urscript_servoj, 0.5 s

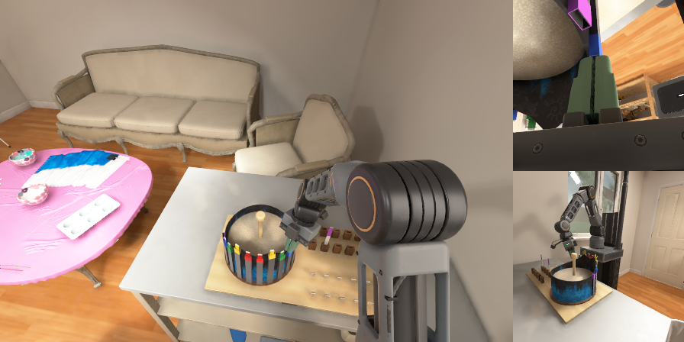R joints -14 29 113 19 53 35, 415 139 941, -28 20 -94, -57 -82 -1, 1. Torso joints 538. Base. Camera 23 181 1574, 74 12 -66, 16 -99 0
servoj([-0.2449, 0.5003, 1.9702, 0.3301, 0.9279, 0.6140])
rq_move(253)
set_torso([0.538])
set_base([0.000, 0.000, 0.0000])

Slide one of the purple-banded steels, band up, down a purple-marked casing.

servoj([-0.2448, 0.5083, 1.9717, 0.3324, 0.9112, 0.6087])
rq_move(201)
set_base([0.000, 0.000, 0.0003])
